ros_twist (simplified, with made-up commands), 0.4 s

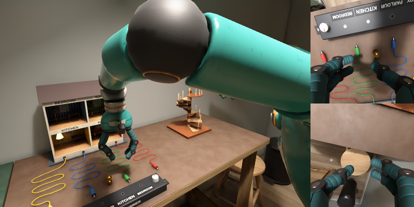R 447 -300 938, 0 0 -100, 100 4 0, 30, tips 0 -24 145, 12 23 146, -12 23 146. L 504 407 881, -1 -1 -100, 46 89 -1, 30, tips 0 24 145, 12 -23 146, -12 -23 146. Base. Camera 99 666 1183, 66 -69 -29, -73 -69 -2

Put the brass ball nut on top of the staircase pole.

right_twist: {linear: {x: 0.000, y: 0.000, z: 0.000}, angular: {x: 0.00, y: 0.00, z: 0.00}}
right_gripper: {position: 0.030}
right_thumb: {thumb_x: 0.000, thumb_y: 0.000, thumb_z: 0.000}
right_index: {index_x: 0.000, index_y: 0.000, index_z: 0.000}
right_middle: {middle_x: 0.000, middle_y: 0.000, middle_z: 0.000}
left_twist: {linear: {x: 0.044, y: 0.081, z: -0.044}, angular: {x: 0.01, y: 0.00, z: -0.06}}
left_gripper: {position: 0.031}
left_thumb: {thumb_x: 0.000, thumb_y: 0.000, thumb_z: 0.000}
left_index: {index_x: 0.000, index_y: 0.000, index_z: 0.000}
left_middle: {middle_x: 0.000, middle_y: 0.000, middle_z: 0.000}
cmd_vel: {linear: {x: 0.000, y: 0.000}, angular: {z: 0.000}}
